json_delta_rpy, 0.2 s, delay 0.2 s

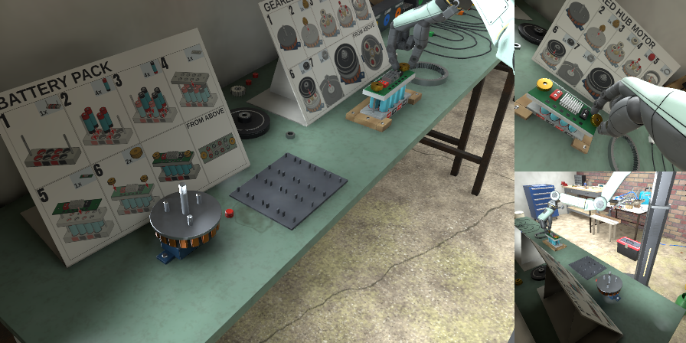R 678 206 101, 1 0 -100, 52 85 0, 0, tips 4 45 148, 36 71 150, 8 54 84, -14 50 75. Base. Camera -537 393 642, 79 12 -60, 14 -99 -1

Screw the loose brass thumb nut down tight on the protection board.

{"arm": {"thumb": {"thumb_x": 3.6, "thumb_y": -1.2, "thumb_z": -1.0}, "index": {"index_x": -2.9, "index_y": 2.1, "index_z": -0.7}}}
